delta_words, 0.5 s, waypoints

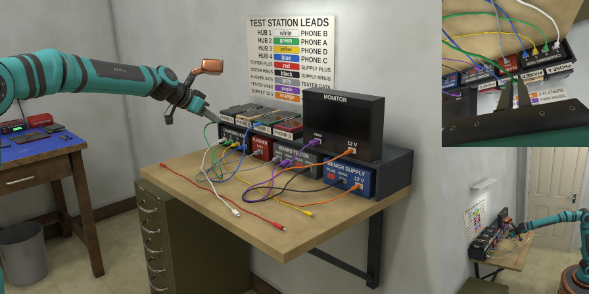R -46 362 1334, 67 64 37, -49 1 87, 11. Camera 535, -2 33 94, 100 7 0

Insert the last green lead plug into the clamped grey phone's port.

R left 20 up 5 away 130 ccw 6 close 11
